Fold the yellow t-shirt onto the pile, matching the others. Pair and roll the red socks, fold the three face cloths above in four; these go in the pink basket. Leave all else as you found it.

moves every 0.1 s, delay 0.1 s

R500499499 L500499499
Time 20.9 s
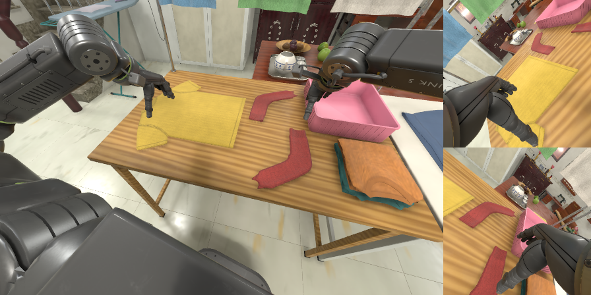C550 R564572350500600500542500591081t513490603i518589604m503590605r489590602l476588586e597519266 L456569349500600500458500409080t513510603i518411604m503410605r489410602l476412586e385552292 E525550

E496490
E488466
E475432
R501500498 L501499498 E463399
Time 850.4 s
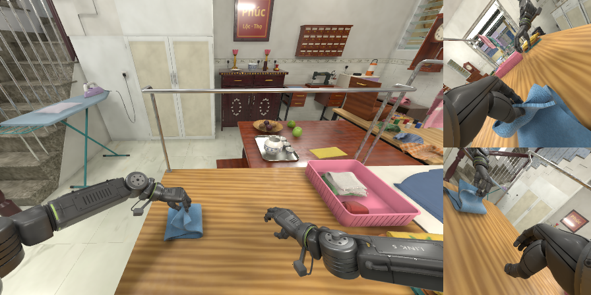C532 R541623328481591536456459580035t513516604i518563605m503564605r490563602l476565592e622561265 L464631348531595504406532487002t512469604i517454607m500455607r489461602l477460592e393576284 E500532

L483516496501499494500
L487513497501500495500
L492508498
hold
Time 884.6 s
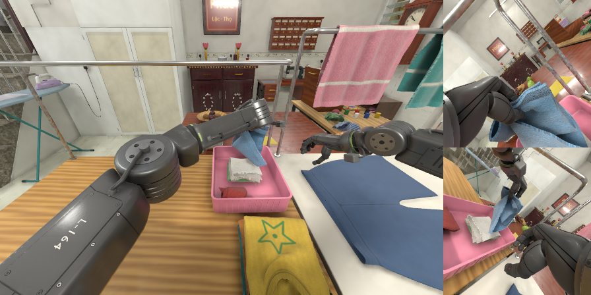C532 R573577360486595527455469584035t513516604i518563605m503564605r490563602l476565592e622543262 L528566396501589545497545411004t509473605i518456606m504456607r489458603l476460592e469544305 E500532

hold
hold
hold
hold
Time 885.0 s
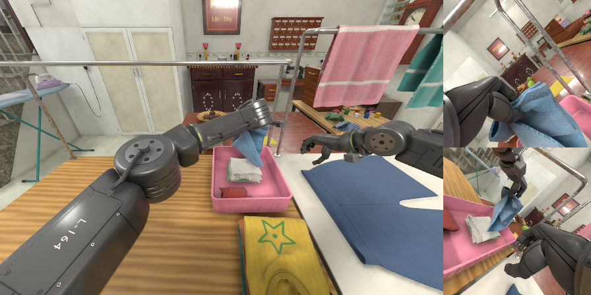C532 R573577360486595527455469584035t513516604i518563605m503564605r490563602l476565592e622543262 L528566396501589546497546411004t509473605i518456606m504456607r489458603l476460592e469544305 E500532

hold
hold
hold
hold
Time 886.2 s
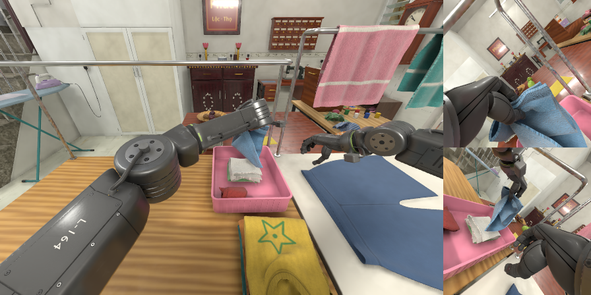C532 R573577360486595527455469584035t513516604i518563605m503564605r490563602l476565592e622543262 L528566396501589546497546411004t509473605i518456606m504456607r489458603l476460592e469544305 E500532

hold
hold
hold
hold
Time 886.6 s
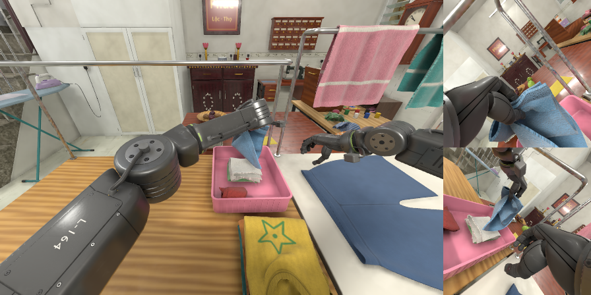C532 R573577360486595527455469584035t513516604i518563605m503564605r490563602l476565592e622543262 L528566396501589546497546411004t509473605i518456606m504456607r489458603l476460592e469544305 E500532

hold
hold
hold
hold
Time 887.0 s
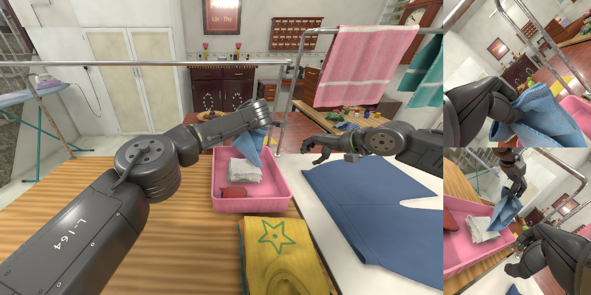C532 R573577360486595527455469584035t513516604i518563605m503564605r490563602l476565592e622543262 L528566396501589546497546411004t509473605i518456606m504456607r489458603l476460592e469544305 E500532

hold
hold
hold
hold
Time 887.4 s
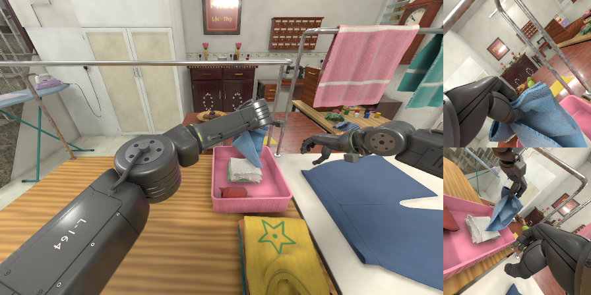C532 R573577360486595527455469584035t513516604i518563605m503564605r490563602l476565592e622543262 L528566396501589546497546411004t509473605i518456606m504456607r489458603l476460592e469544305 E500532

hold
hold
hold
hold
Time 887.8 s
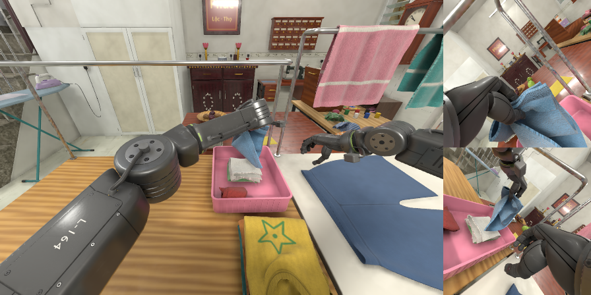C532 R573577360486595527455469584035t513516604i518563605m503564605r490563602l476565592e622543262 L528566396501589546497546411004t509473605i518456606m504456607r489458603l476460592e469544305 E500532

L501499500
L503499502501500500500
L506499504502500499500
L508500505503500499500
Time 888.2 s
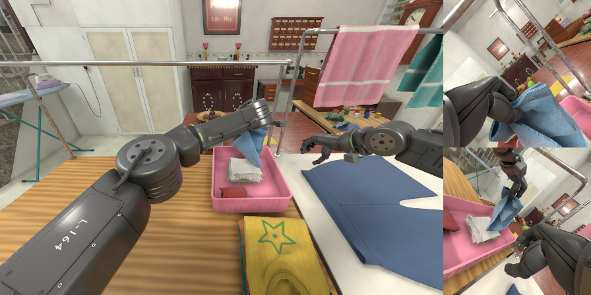C532 R573576360486595527455469584035t513516604i518563605m503564605r490563602l476565592e622543262 L529566396501589546497546411004t509473605i518456606m504456607r489458603l476460592e470544305 E500532

L508500506504500499500
L507501505
L505502505504500500500
L504503503
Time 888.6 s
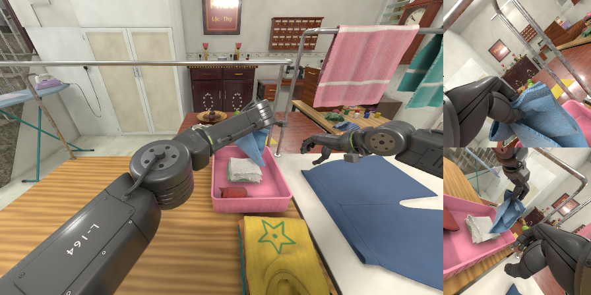C532 R573577360486595527455469584035t513516604i518563605m503564605r490563602l476565592e622543262 L531566399502588548497548412004t509473605i518456606m504456607r489458603l476460592e476546303 E500532

L502505502503500500500
L500507501
L499510501502500500500
L499511501502500499500
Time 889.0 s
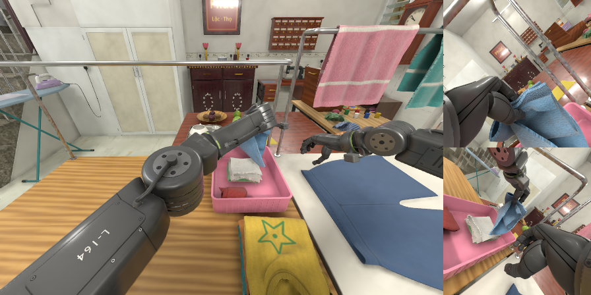C532 R572577360486595527455469584035t513516604i518563605m503564605r490563602l476565592e622543262 L533568400502587550497550414004t509473605i518455606m504456607r489458603l476460592e480548301 E500532

L498511501503500499500
L497511501
L495510502
L495510502502501500500
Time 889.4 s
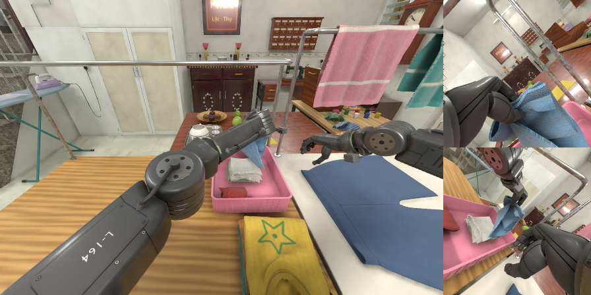C532 R572577360486595527455469584035t513516604i518563605m503564605r490563602l476565592e622543262 L533572401502585552497552415004t509472605i518455606m504456607r489458603l476460592e480550301 E500532

L494510502502501500500
L494509503
L493509503502501500500
L493509503
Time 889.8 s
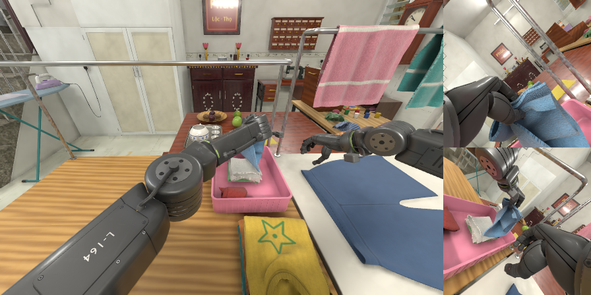C532 R572577360486595527455469584035t513516604i518563605m503564605r490563602l476565592e622543262 L532575403503585553496553415004t510472605i518455606m504456607r489458603l476460592e479552302 E500532

L493509502502500500500
L493510502502500500500
L494509502
L494509502
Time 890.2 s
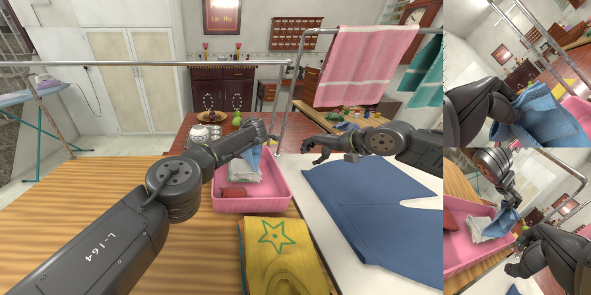C532 R572577360486595527455469584035t513516604i518563605m503564605r490563602l476565592e622543262 L530578404503584554496554416004t510472605i518455606m504456607r489458603l476460592e478554303 E500532

L494509501502500500500
L493509501
L494508501
L495506500
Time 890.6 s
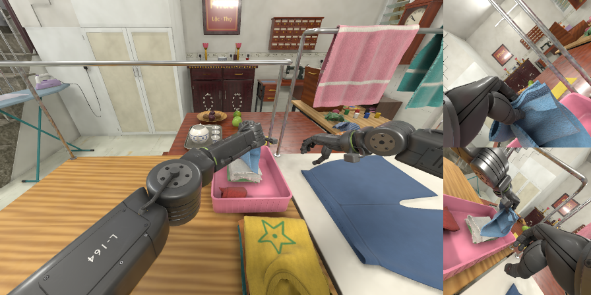C532 R572577360486595527455469584035t513516604i518563605m503564605r490563602l476565592e622543262 L529581405503583555496555417004t510472605i518455606m504456607r489458603l476460592e478556303 E500532

hold
L497501498
hold
hold
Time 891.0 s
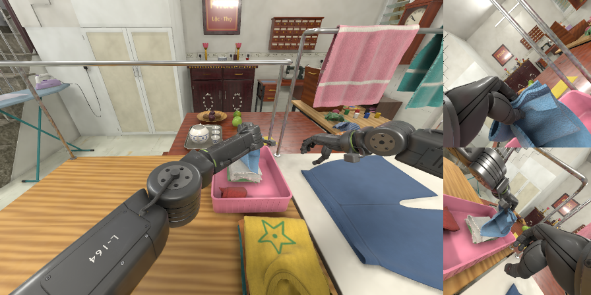C532 R572577360486595527455469584035t513516604i518563605m503564605r490563602l476565592e622543262 L528583406503583556496556417004t510472605i518455606m504456607r489458603l476460592e478557303 E500532

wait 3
L498499497
L497499496
hold
hold
